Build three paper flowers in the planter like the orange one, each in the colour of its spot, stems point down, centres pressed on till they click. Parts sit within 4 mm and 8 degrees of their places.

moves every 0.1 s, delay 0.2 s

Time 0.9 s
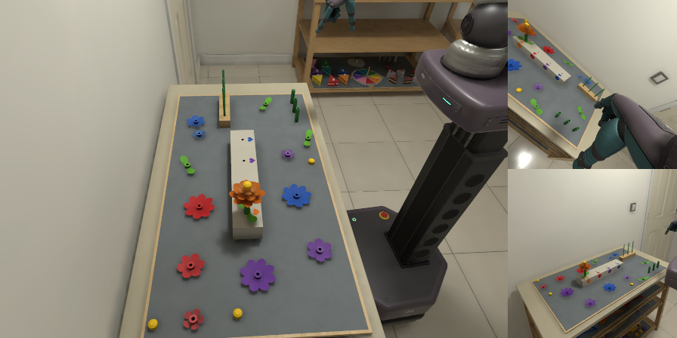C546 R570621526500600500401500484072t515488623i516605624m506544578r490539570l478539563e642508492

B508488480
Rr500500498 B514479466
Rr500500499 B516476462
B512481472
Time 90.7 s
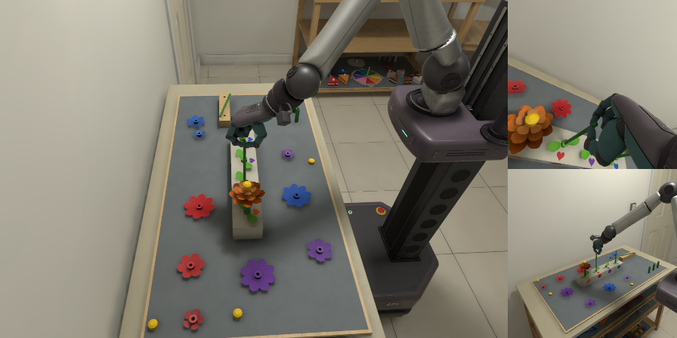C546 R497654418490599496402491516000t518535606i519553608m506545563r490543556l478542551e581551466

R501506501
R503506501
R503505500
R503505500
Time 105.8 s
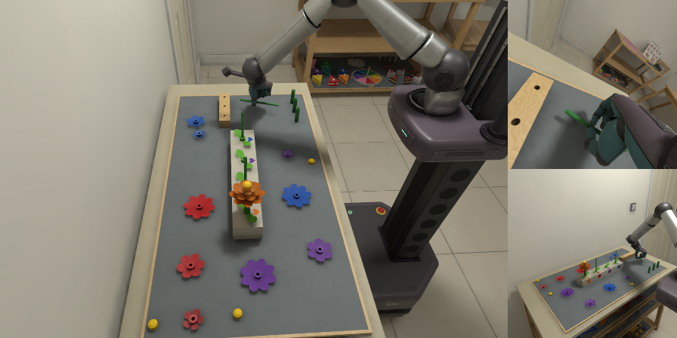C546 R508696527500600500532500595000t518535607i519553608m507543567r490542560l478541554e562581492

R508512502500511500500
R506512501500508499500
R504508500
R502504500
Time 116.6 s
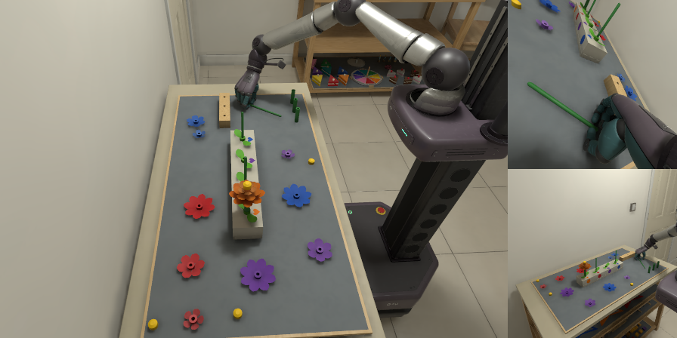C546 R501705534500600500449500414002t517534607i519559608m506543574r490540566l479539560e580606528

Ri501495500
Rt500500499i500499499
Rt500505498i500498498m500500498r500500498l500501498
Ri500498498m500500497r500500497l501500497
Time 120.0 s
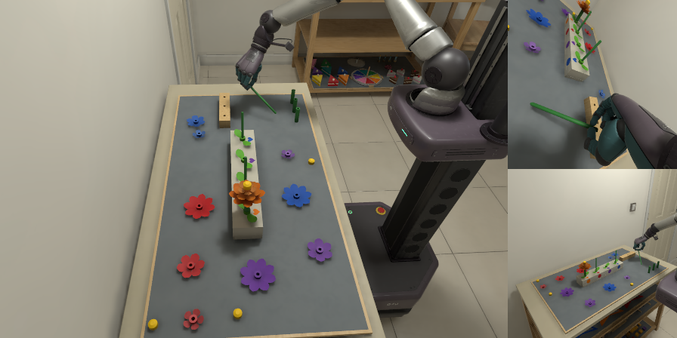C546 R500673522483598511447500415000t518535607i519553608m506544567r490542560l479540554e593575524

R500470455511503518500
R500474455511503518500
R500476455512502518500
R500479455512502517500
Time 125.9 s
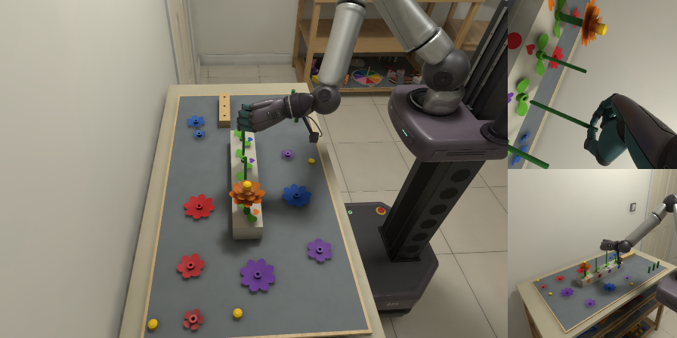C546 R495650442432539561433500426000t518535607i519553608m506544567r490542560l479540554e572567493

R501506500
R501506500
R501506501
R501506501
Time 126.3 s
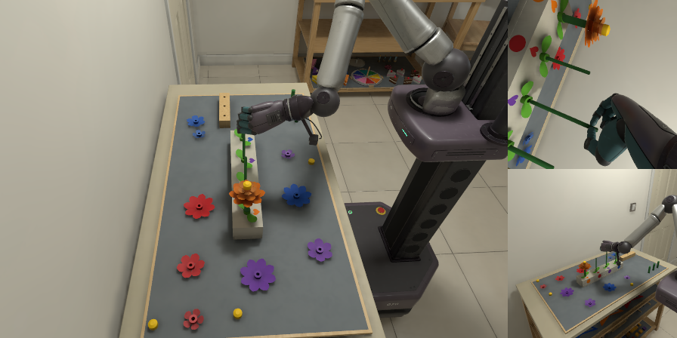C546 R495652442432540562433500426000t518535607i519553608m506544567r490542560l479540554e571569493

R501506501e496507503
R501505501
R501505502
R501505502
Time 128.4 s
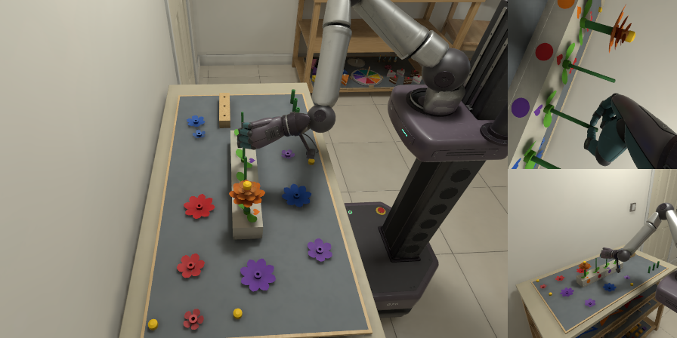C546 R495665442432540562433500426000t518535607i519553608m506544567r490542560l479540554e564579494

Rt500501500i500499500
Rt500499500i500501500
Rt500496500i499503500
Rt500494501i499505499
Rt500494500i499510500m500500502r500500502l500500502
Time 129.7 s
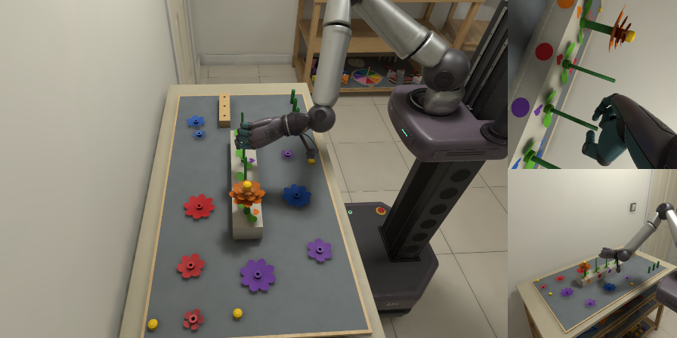C546 R495664442432540562433500426009t517530607i518564608m506543574r490541566l478539559e564579494

R502475502
R505471506498501498500e520476506
R509473511496503496500e524475510
R514479520493506493500e528476514
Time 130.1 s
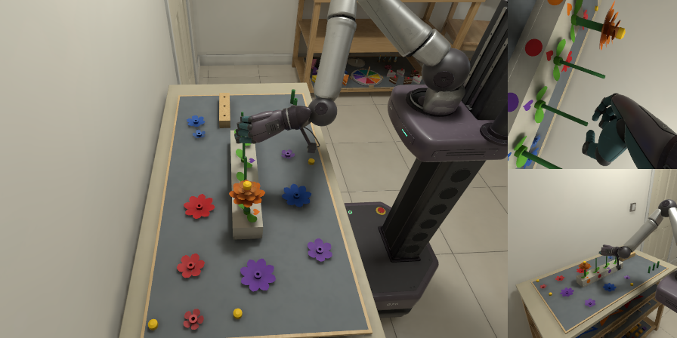C546 R495658443432540562433500426009t517530607i518564608m506543574r490540566l478539559e567575494

R519486526491509491500e531477516
R523493531489511490500e533479519
R524498535487512489500e534482520
R525502536486512489500e535484521
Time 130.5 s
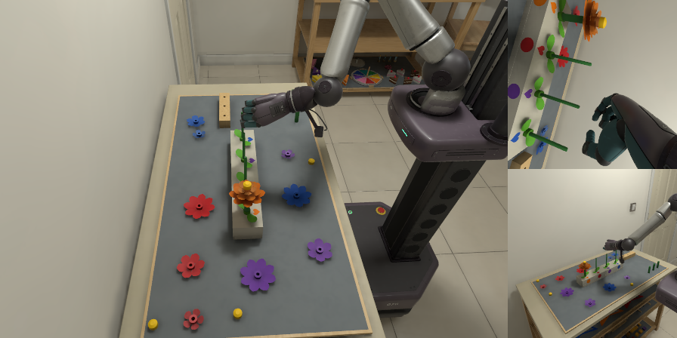C546 R502652451443553563426500433009t517530607i518564608m506543574r490540566l478539559e580564500

R526504537486512489500e536486521
R526506537486512490500e536489520
R526508537485512490500e537491520
R526510537484512491500e537494520
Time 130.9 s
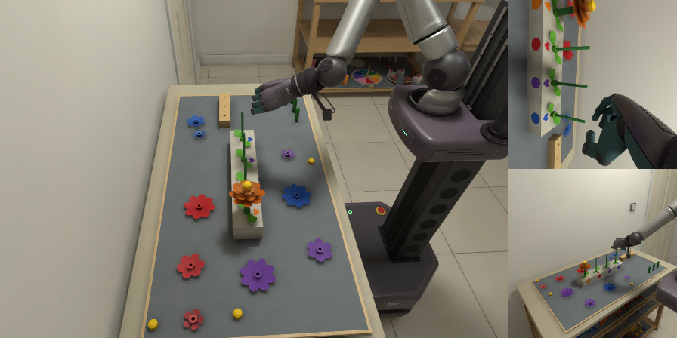C546 R511654465461571559417500445009t517530607i518564608m506543574r490540566l478539559e593559508

R526511537484512492500e537496519
R526512538484512492500e537498519
R526513538484512493500e536500518
R526515538484512493500e536502518
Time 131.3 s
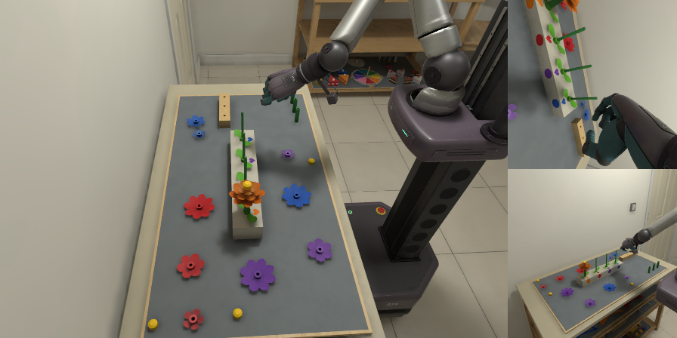C546 R521659478478585548409500458009t517530607i518564608m506543574r490540566l478539559e606557515

R527517538483512494500e535505517
R526519538483512495500e535507517
R527520538483512495500e533508516
R527523538483512496500e531510515
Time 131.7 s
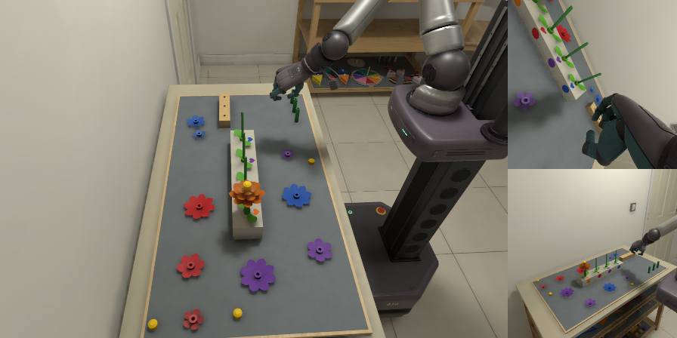C546 R531665491491595531404500472009t517530607i518564608m506543574r490540566l478539559e619558521

R526525538483512497500e527511514
R524528535484511498500e522514515
R521528531486509498500e517516515
R517527523490507498500e513520517
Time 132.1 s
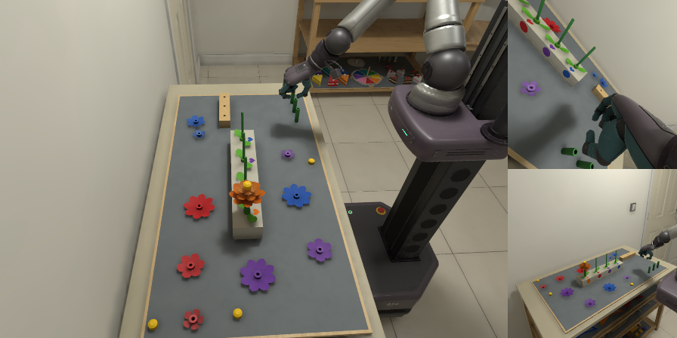C546 R541674504498599511401500487009t517530607i518564608m506543574r490540566l478539559e629563527

R512524515493505499500e510522517
R507518508
R503511503
hold
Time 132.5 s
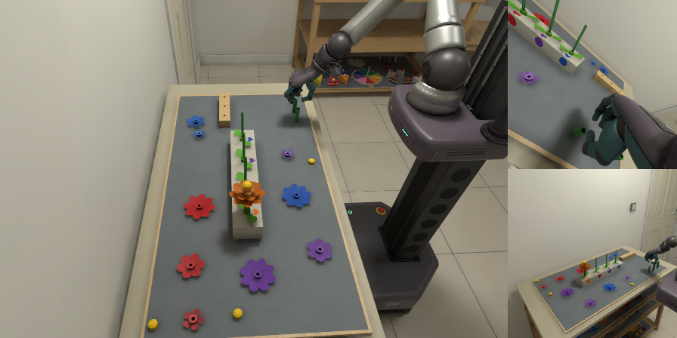C546 R545683510500600500400500494009t517530607i518564608m506543574r490540566l478539559e633570533

R500502500
hold
hold
hold
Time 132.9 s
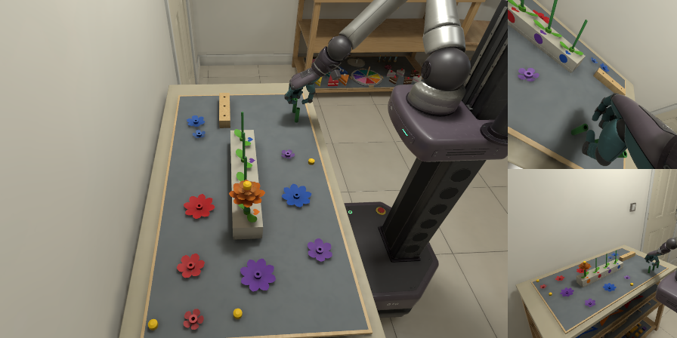C546 R546685511500600500400500494009t517530607i518564608m506543574r490540566l478539559e634572534

R501499499
hold
R501501499
R500506498
R499510498499501500500
R499513498
R499514499
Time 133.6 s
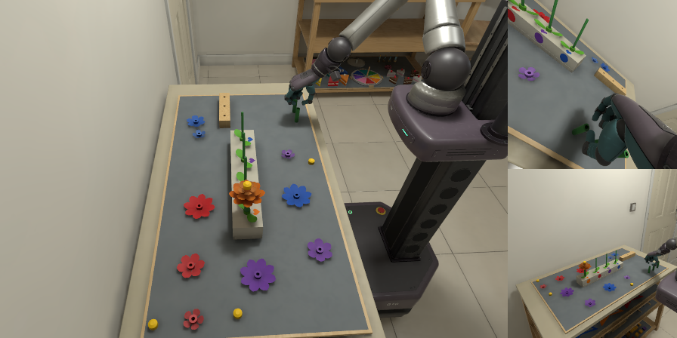C546 R546686510500600500400500494009t517530607i518564608m506543574r490540566l478539559e634573535

R500514498
R500512499
R501508499
R501504500
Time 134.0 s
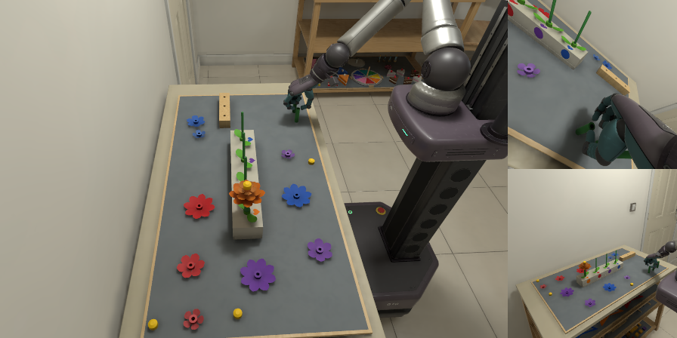C546 R545692510500600499400500495009t517530607i518564608m506543574r490540566l478539559e635583540

R501502499
hold
hold
hold
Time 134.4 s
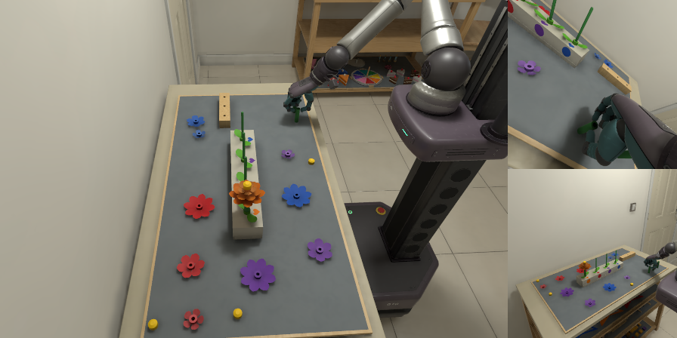C546 R545693510500600499400500495009t517530607i518564608m506543574r490540566l478539559e635584541

hold
hold
R500499499
R500499498
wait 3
Rt500505500i500495500
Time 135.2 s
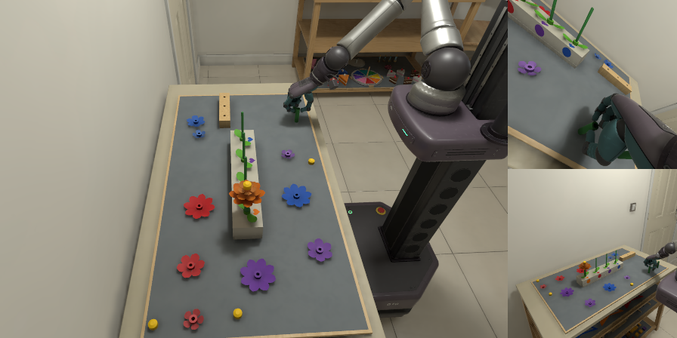C546 R545693510500600499400500495009t517530607i518564608m506543574r490540566l478539559e635585541

hold
Ri501495500
Ri501494500
Rt500499498i500498498
Rt501501497i501497497m500500497r500500497l501500498
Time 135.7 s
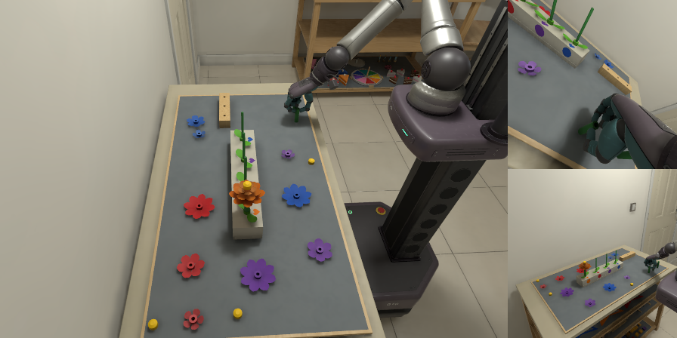C546 R545693510500600499400500495003t517534607i518560609m506543574r490540566l478539559e635585541

Rt501503497
Rt501505499i501496499m500500497r500500497l501501497
Rm500500497r500500497l501501497
R500499499t500503499m500500497
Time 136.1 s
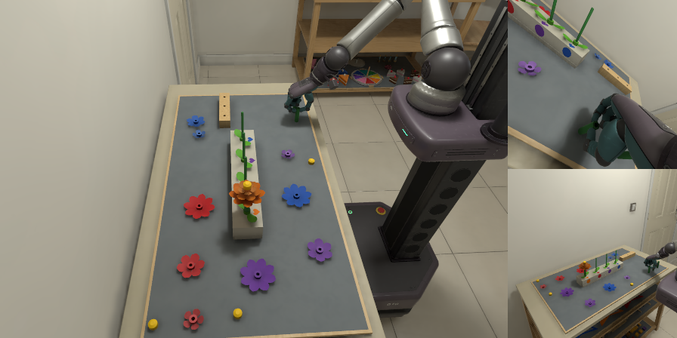C546 R545693510500600499400500495003t518533606i519559607m506544571r490540563l479539557e635585541

R500498499t500504498m500500497r500500497l500500498e503502501
R500495499i500496498m500500497r500500497l500500498e502498499
R501492500m500500497l500500498e501492496
R501483500m500500497r500501498l500501498e499477489
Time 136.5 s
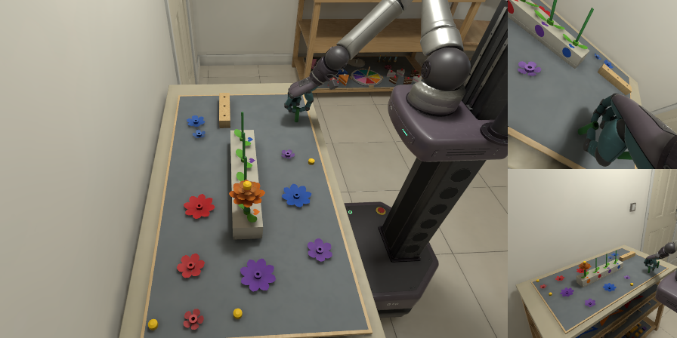C546 R545692510500600499400500495003t518534606i519558608m507544567r490540560l479540554e635585541

R500474498t501503499r500501498e496463480
R497463493t500501499i500498499m500501499r500502499e490448469
R493457486m500501501r500501501l500500501e483439457
R487456474m500500502e479442454
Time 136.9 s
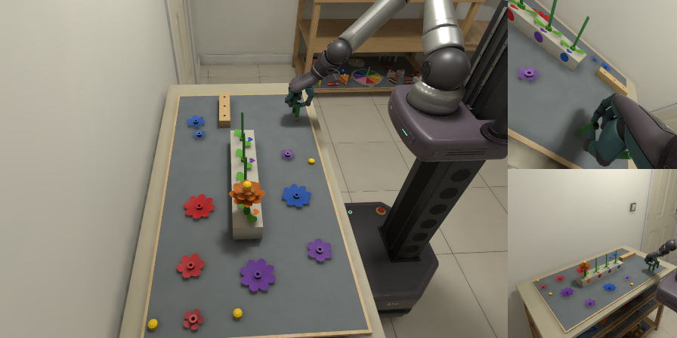C546 R545684509500600499400500495003t518533606i518558608m507544565r490541557l478541552e634573535

R482458464m500500503r500500502l500499502e478453456
R478463456e479468465
R476468452
R475473449
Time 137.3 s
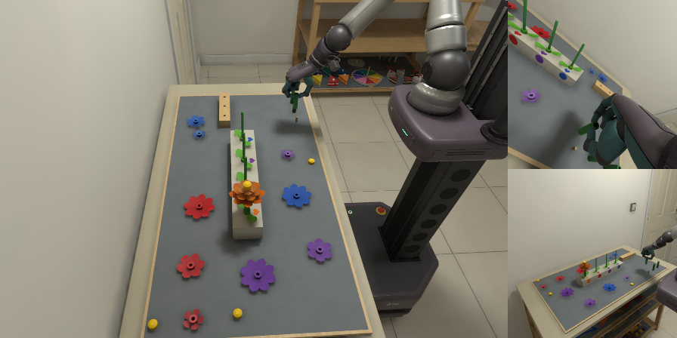C546 R539669498500600500400500495003t518533606i518559608m507544567r490542559l478540554e627555519

R474476448
R473478448
R472480448e470497485
R472481447e468500486
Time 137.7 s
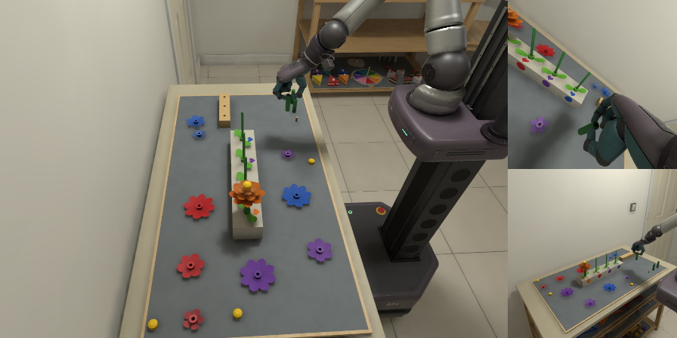C546 R529660479500600500400500495003t518533606i518559608m507544568r490542560l478540554e618550511

R473483447e466502486
R473484446e464503484
R473485446500500501500e462505483
R472486446e461507481
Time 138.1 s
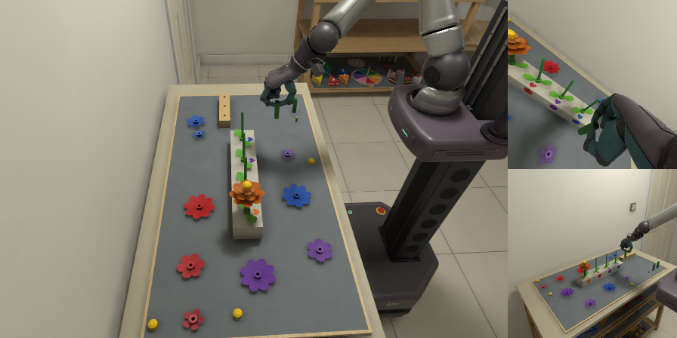C546 R519654460500600500400500495003t518533606i518559608m507544568r490542560l478540554e605551506

R472487447
R472488446
R473489447
R475491450
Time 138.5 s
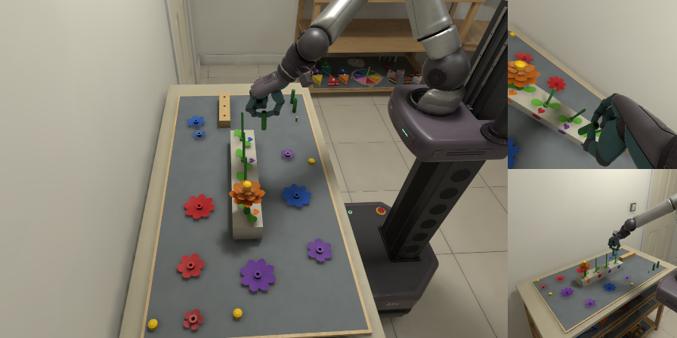C546 R509649443500600500400500495003t518533606i518559608m507544568r490542560l478540554e595553501

R478493456
R483494466
R488496476
R492497485
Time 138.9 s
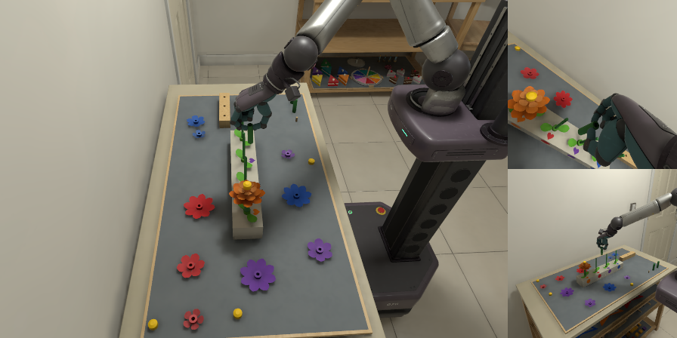C546 R499646424500600500400500495003t518533606i518559608m507544568r490542560l478540554e579558490

R495499489
R497499493
R499499496
R500499498
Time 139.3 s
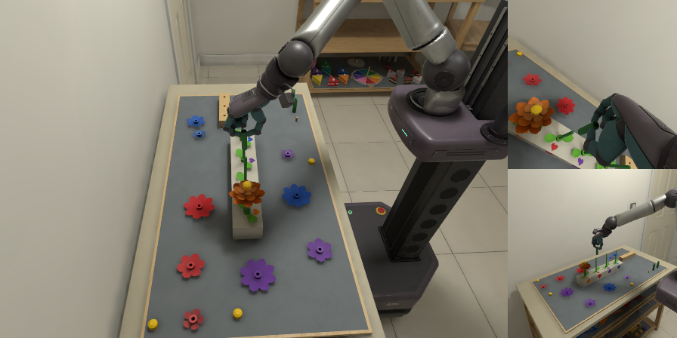C546 R497646419500600500400500495003t518533606i518559608m507544568r490542560l478540554e576560487

hold
hold
hold
hold
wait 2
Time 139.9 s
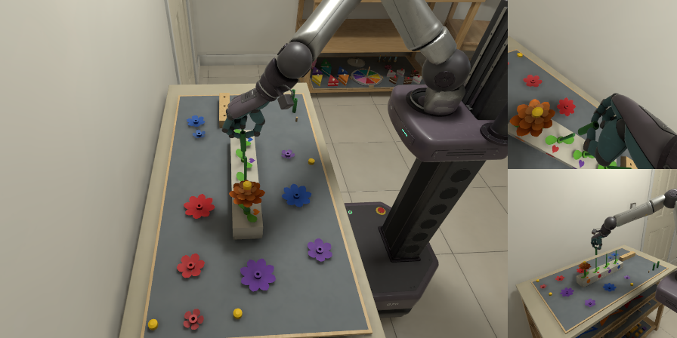C546 R496646418499600500400499495003t518533606i518559608m507544568r490542560l478540554e576560487

hold
R501500501
R501500502
hold
R502499502501500500500
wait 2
R501499500
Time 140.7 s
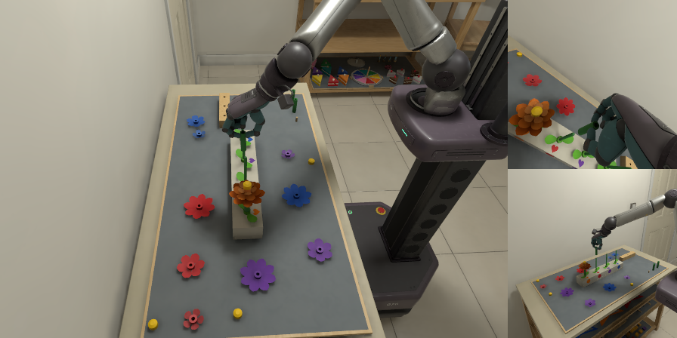C546 R497646418500600501400500495003t518533606i518559608m507544568r490542560l478540554e576560487

hold
R502502499
R504506498499500501500
R505508497499500502500
R505508498
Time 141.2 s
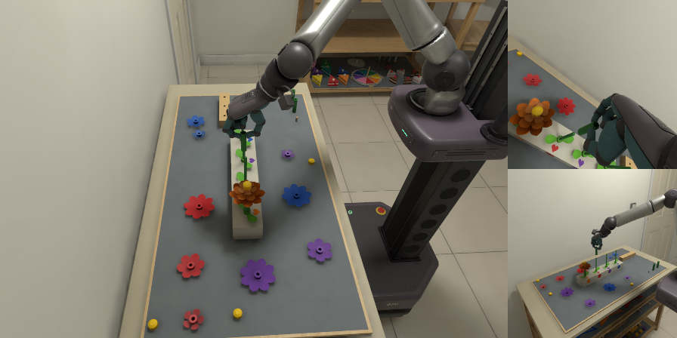C546 R497647418500600501400500495003t518533606i518559608m507544568r490542560l478540554e576560486

R504506499
R503504499500500501500
hold
R501501500
